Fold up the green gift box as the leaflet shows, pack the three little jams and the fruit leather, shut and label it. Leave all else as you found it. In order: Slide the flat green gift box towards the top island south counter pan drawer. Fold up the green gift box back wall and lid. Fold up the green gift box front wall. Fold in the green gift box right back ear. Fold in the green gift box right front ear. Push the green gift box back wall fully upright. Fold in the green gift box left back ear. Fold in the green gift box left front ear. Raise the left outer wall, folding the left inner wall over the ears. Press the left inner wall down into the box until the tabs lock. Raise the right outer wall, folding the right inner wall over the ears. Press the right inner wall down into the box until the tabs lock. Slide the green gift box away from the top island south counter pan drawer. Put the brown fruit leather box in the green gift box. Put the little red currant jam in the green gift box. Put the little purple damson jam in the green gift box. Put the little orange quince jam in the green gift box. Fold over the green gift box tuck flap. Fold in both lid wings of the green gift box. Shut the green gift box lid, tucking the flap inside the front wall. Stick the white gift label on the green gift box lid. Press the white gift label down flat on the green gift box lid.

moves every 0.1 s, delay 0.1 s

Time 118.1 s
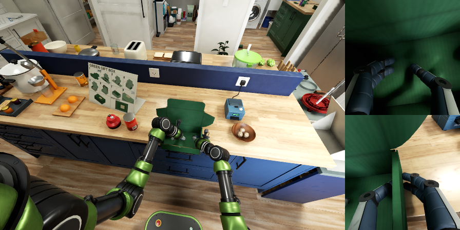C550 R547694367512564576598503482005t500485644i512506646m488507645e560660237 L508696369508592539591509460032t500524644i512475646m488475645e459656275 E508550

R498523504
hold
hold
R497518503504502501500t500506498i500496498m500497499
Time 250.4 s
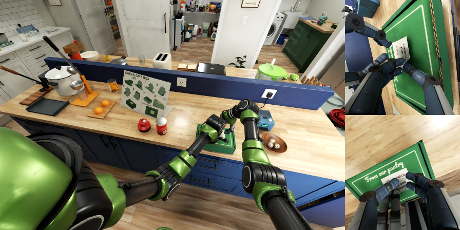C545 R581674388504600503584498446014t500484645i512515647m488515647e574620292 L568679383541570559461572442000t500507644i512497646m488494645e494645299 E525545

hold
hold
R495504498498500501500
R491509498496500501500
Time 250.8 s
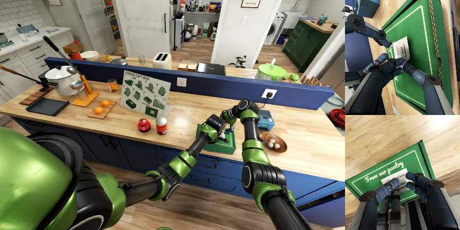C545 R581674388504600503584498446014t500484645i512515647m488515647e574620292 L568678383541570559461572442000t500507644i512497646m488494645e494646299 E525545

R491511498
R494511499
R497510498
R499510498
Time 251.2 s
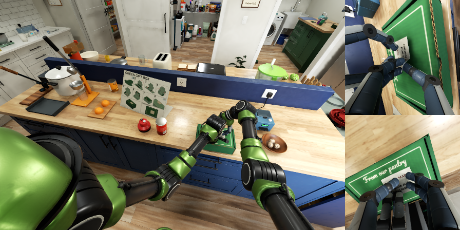C545 R578678388503600499584497447014t500484645i512515647m488515647e574617294 L568678383541570559461572442000t500507644i512497646m488494645e494646299 E525545

R499509498
R499508498
R499506498
Rm500501500
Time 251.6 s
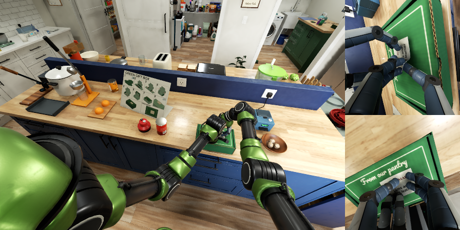C545 R578680389503600500585497447013t500484645i512515647m488515646e574617294 L568679383541570559461572442000t500507645i512497646m488495645e494646299 E525545

Rt500499501
hold
R500505497m500500501
Lt500480491i500522487m500517491
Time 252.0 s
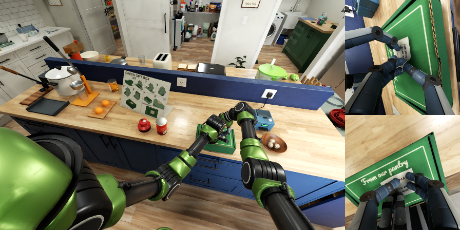C545 R578680389503600500585498447012t500486645i512515647m488515646e574616295 L569679383540570559461572442000t500508645i512497646m488495645e494645299 E525545

Rt500497502 L500497500t500490496i500511494m500509496
R500506497 L500496501t500500499i500501500m500501500
Rt500497502 L501495502t500501500i500498500m500498500
L501495502t500502499i500497500m500497500
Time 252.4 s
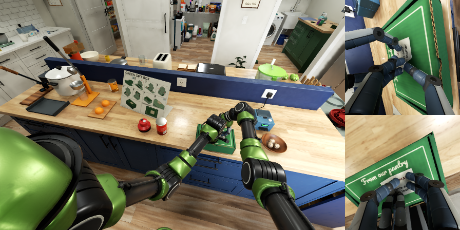C545 R578680389503600500585498447012t500485645i512515647m488515647e574617295 L569678383541570559461572442000t500511646i512497646m488495645e494645300 E525545

Rt500496502 L498497500t500502499i500496500m500495500
L493498495t500503499i500491500m500493501
Rt500495502 L490498492t500503499i500491500m500494501
L488498490t500501499m500495501
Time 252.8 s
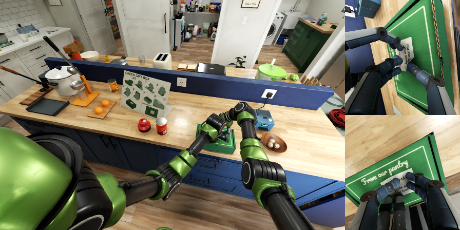C545 R578680389502600500585498447012t500486645i512515647m488515647e574617295 L568678383541570559461572443011t500518646i512490646m488490646e494645300 E525545

R501506497t500494502 L487497489t500500498
L487498488501500500500
Rt500494502 L486496486502500499500t500497498m500498500
Rt500494502 L483492484503500498500
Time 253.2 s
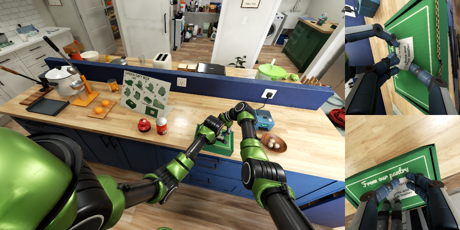C545 R578680389502600500585498447013t500485645i512515647m488515647e574617295 L565677380541569560461573443017t500520646i512485646m488486646e491648297 E525545

R501501497 L476488477505500496500
R500491497t500494502 L467485470509500494500t500498499
R497485498m500501500 L459482463513500491500t500499500
R491483500t500497501 L452479456516500489500t500501500
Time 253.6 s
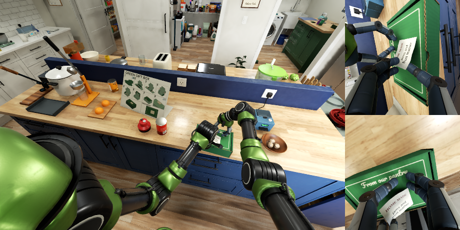C545 R578679388503600500585498447017t500481647i512515647m488515647e574617294 L557673373544562565465578449014t500517644i512485646m488485646e484653289 E525545

R486489501t500503499 L456480459514500490500t500497499i500504499m500503499
R484498501t500504499 L471486473t500493498i500507498m500507498
R487508501t500504499 L487493488504500497500t500491497i500508497m500508497
R493518501 Lt500495499i500505499m500505499
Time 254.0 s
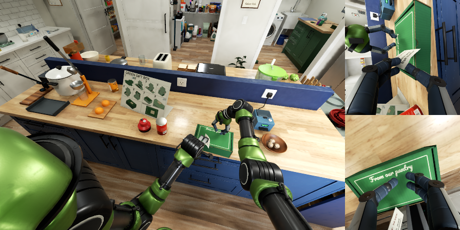C545 R575676389503600500584497447016t500482646i512515647m488515647e573617295 L545667361550548572473588461006t500512643i512490645m488489645e468661272 E525545

R498519500 L501501500t500506503i500494502m500495502
R500512499 Lt500509505
Lt500509504
hold
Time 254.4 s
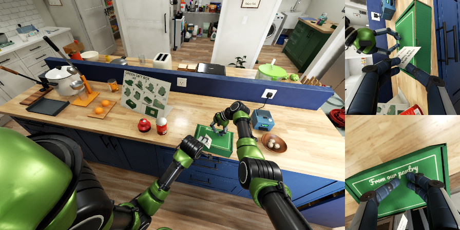C545 R573680390503600500585498447013t500485645i512515647m488515647e571616295 L544667361550547573473588461012t500516646i512487646m488487646e466661271 E525545

R500500497
R501491497t500498501
R500485495
R499482491 Lt500499499
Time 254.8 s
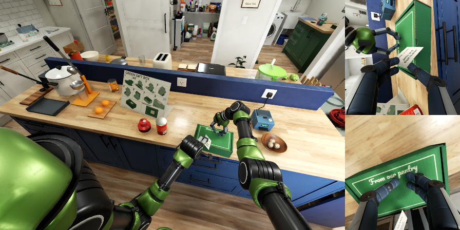C545 R573679389503600500585497447014t500484646i512515647m488515647e571617295 L544667361550547573473588461017t500519647i512485646m488486646e466661270 E525545

R497489487
R496498484 Lt500498499
R497509487
R498517492 Lt500498499
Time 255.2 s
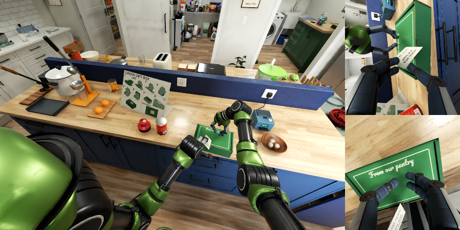C545 R572676386503600500584497447014t500484646i512515647m488515647e571622292 L544667361550547573473588461015t500518646i512485646m488486646e466661271 E525545

R500518496
R500512498 Lt500498500
hold
hold
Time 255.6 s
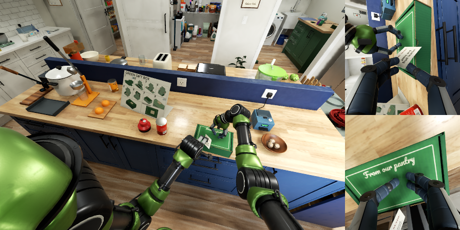C545 R572680385503600500585498447013t500485645i512515647m488515647e571624290 L544667361550547573474588461013t500516645i512485646m488486646e466661271 E525545

R501500498
R501490498
R501484495
R502482490
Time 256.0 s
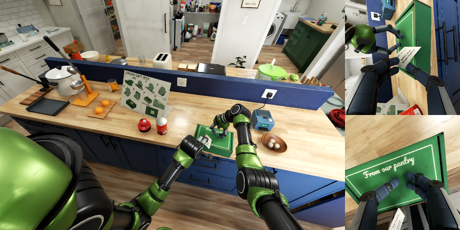C545 R572679385503600500585497447014t500484646i512515647m488515647e571624290 L544667361550547573473588461013t500515646i512485646m488486646e466661271 E525545

R502489485 Lt500501500
R503499482
R502509485
R502517490
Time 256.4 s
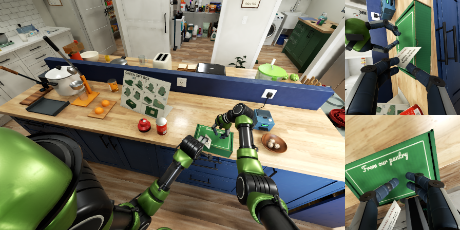C545 R573676381503600500584497447014t500483646i512515647m488515647e571628287 L544667361550547573473588461014t500516646i512485646m488486646e466661271 E525545

R501518496
R500512498
hold
hold
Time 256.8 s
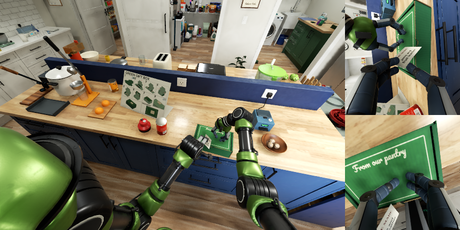C545 R573680380503600500585498447013t500485645i512515647m488515647e571630285 L544667361550547573474588461014t500516646i512485646m488486646e466661271 E525545

R501499498
R501489498
R505480493505500499500
R513473483514500497500
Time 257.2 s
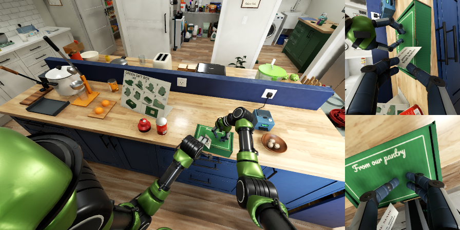C545 R573679379503600500584497447014t500484646i512515647m488515647e571630285 L544667361550547573473588461014t500516646i512485646m488486646e466661271 E525545

R520472471523500495500
R525472464528500494500
R527471462530500494500
R528472463531500494500
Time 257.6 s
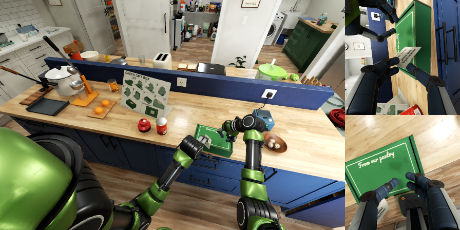C545 R580670371508596525585507447014t500483646i512515647m488515647e571643271 L544667361550547573473588461014t500516646i512485646m488486646e466661271 E525545

R524476469527500494500
R515484480
R506492491508501498500
R501497497
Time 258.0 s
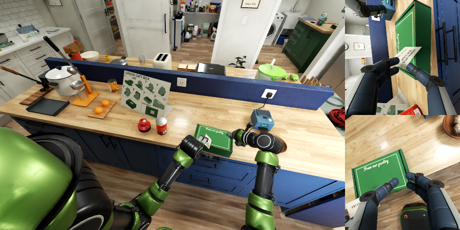C545 R588662363513585551585517450014t500483646i512515647m488515647e570654253 L544667361550547573473588461014t500516646i512485646m488486646e466661271 E525545

hold
hold
hold
R501501509495501501500 L501495500500499500500
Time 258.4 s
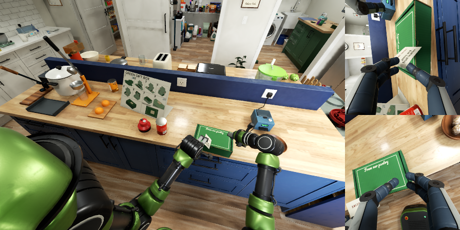C545 R588662363513585551585517450014t500483646i512515647m488515647e570654251 L544667361550547573473588461014t500516646i512485646m488486646e466661271 E525545

R502503519490503502500 L504492501498499501500
R503504527486504504500 L506489503497499501500
R503505529484505504500 L507489505497499501500
R503505529484505504500 L510492506497499501500
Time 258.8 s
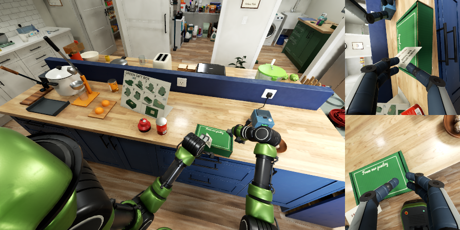C545 R589664369512590541583514446014t500483646i512515647m488515647e572650259 L546665362549549572473587459014t500516646i512485646m488486646e468660273 E525545

R502504528484505504500 L513494507496499501500
R502503528485505504500 L515496507496499501500
R503503526486504504500 L517496508496499501500
R502502518490503503500 L518498509497499501500
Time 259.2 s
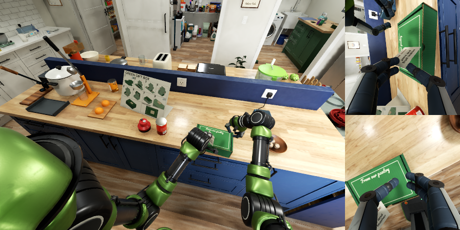C545 R589666379510597523579506439014t500483646i512515647m488515647e575640274 L550663364547553571473585455014t500516646i512485646m488486646e473659278 E525545

R501501509 L519498510497499501500
L519499510497499501500
L519498509498499501500t500499499
L519498509498499501500
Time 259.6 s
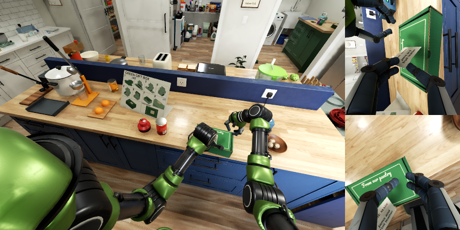C545 R590667382508598515578504437014t500483646i512515647m488515647e576633281 L556663368546556569472583451014t500516646i512485646m488486646e479656283 E525545

L518498510497499501500
L518498511497499501500
L518499511497499501500
L518499510496499501500t500501501
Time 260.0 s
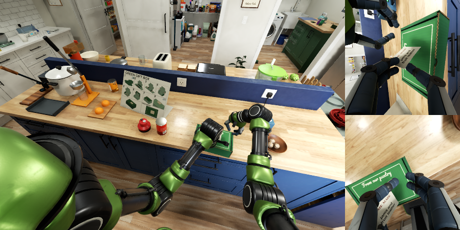C545 R590667382508598516578504437014t500483646i512515647m488515647e576633281 L563663372544559568472581448013t500515645i512485646m488486646e486653288 E525545

L517499510496499502500
L513500508494498502500
L508503505494498502500
L503506502493498502500
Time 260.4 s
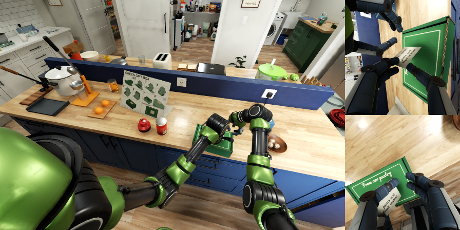C545 R590667382508598516578504437014t500483646i512515647m488515647e576633281 L568663375542563565471577443014t500516646i512485646m488486646e491649294 E525545

L500508501494498502500
L500506500
L499503500
hold
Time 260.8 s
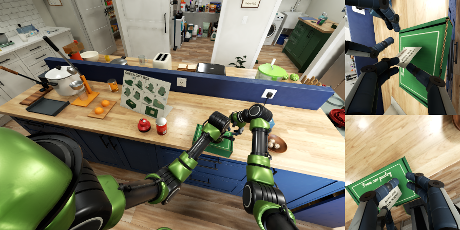C545 R590667382508598516578504437014t500483646i512515647m488515647e576633281 L569665376539568562471573438014t500516646i512485646m488486646e494647296 E525545

hold
hold
L499502499500501500500
L499505500501501500500
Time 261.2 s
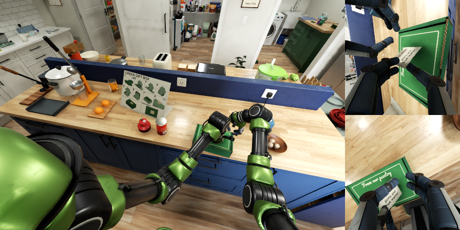C545 R590667382508598516578504437014t500483646i512515647m488515647e576633281 L569666376539568562471573438014t500516646i512485646m488486646e494647296 E525545

L499507500501502499500
L499507501501502498500
L496506501500502495500
L493506502498501491500
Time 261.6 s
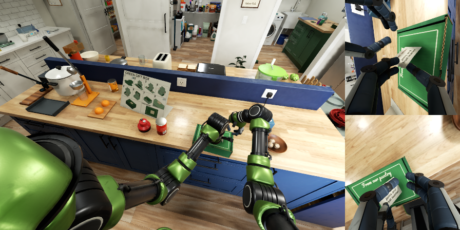C545 R590667382508598516578504437014t500483646i512515647m488515647e576633281 L568668376541567562471574439014t500516646i512485646m488486646e493647296 E525545

L491507502496500488500
L490507502496500487500
L490507502496500486500
L490508502496500486500
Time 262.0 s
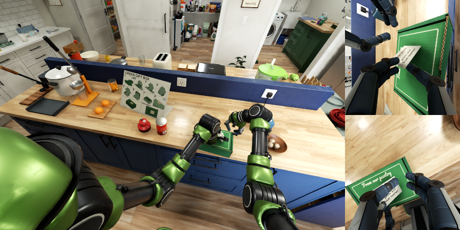C545 R590667382508598516578504437014t500483646i512515647m488515647e576633281 L566670377550563559480575437014t500516646i512485646m488486646e488650295 E525545

L491509502495500486500
R498499499 L492510501495500486500
R491502499498500501500 L492510501495500486500
R483505499495500501500 L493510501496500486500
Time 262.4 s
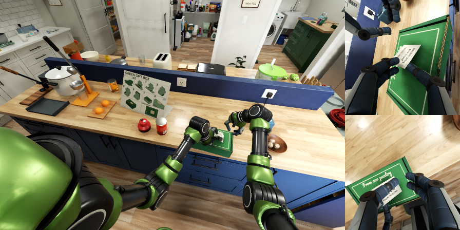C545 R589667382508598516578504437014t500483646i512515647m488515647e576633281 L564674378560558556492573432014t500516646i512485646m488486646e482653293 E525545

R478508500493500502500 L493510501496500486500
R476508500493500502500 L494510501496500487500
R475509500493500503500 L496507501497500490500
R476509500493500502500
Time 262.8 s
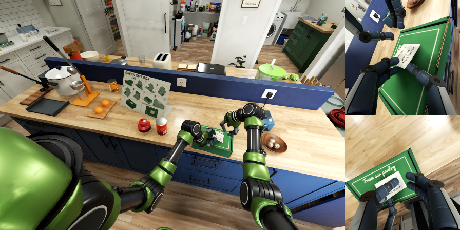C545 R583669382506599508578501437014t500483646i512515647m488515647e574631283 L562677379568550553504570429014t500516646i512485646m488486646e477655291 E525545

R483506499495500502500 L499501499
hold
hold
hold
